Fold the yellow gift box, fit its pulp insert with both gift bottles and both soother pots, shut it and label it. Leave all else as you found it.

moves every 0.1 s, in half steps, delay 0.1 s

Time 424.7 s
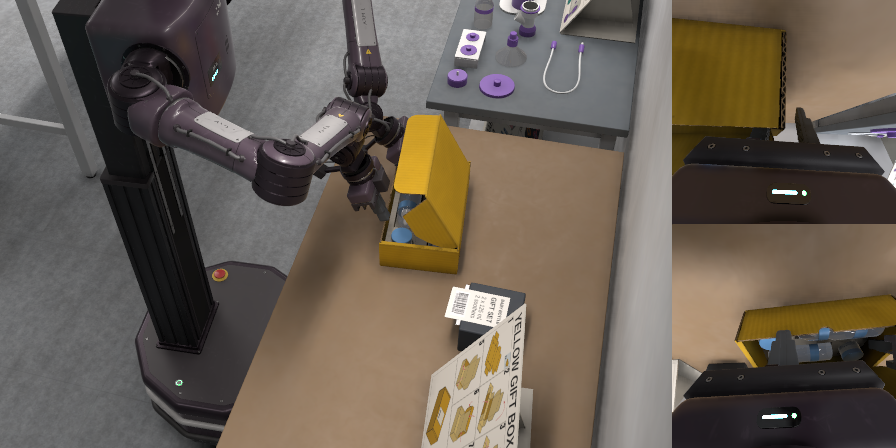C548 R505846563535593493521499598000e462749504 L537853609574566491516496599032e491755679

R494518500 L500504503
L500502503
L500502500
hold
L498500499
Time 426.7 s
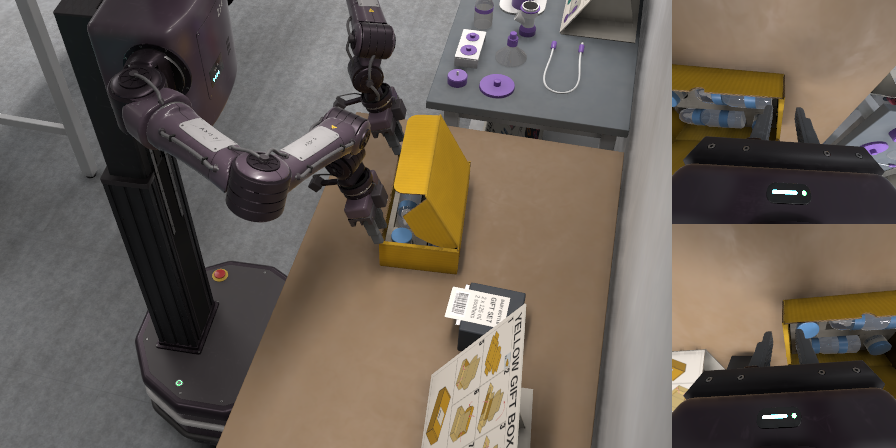C548 R502839546530595491520503598032e453743491 L515839611532595496519498598032e488755685

hold
hold
hold
hold
hold
L497498500
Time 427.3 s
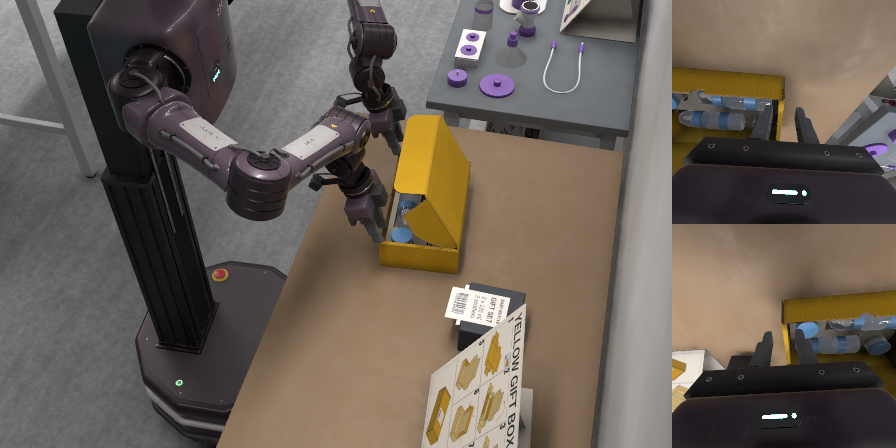C548 R502839546530595491520503598032e453743491 L515839611531595497519497598032e489755685

R496498502 L494498500
hold
hold
R499500502
hold
R496492499502496501508 L502496501500504500516
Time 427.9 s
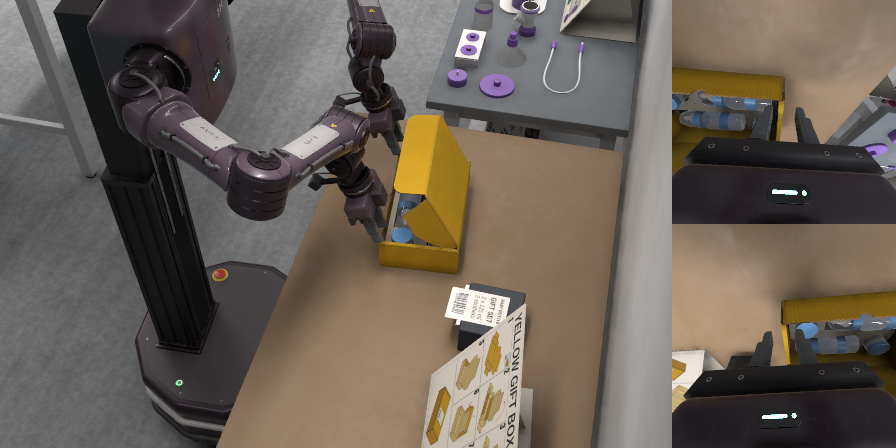C548 R502839547530595491520503598032e453743491 L515839611531595497519497598032e489755685

R485460484507470501500 L512490508497530503500
R474426469516442500516 L522482517496558505531
R467408465520430502500 L527478521495570506500
R471408469521428503519 L528478519495572506523
R500422482527428505500e439474473 L531486514495572503500
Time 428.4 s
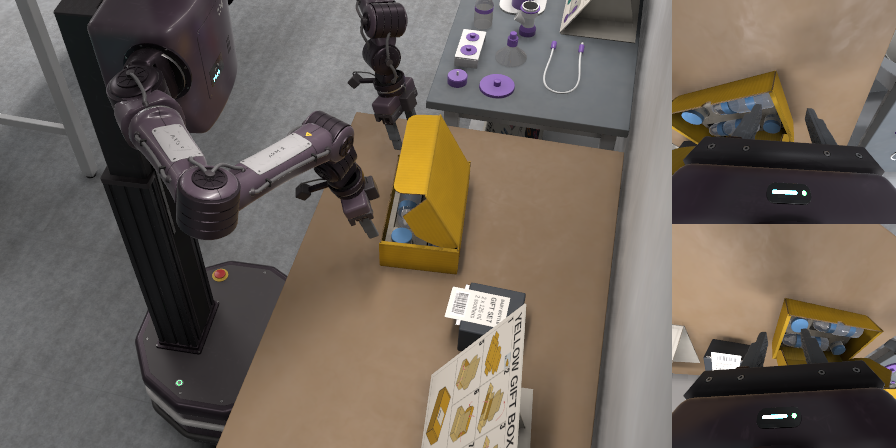C548 R497823541527595515477491597052e435737477 L520835615522596482558502582070e484752695

R531436495532428509500 L533494505494572500507e500484503
R559450509535430512500 L534506495496572499500
R574462519536436513500 L532512485494568498505
R569470521532444512500e610470575 L526514483493560496500
R558472519526452510500e608464592 L519512482494552495500
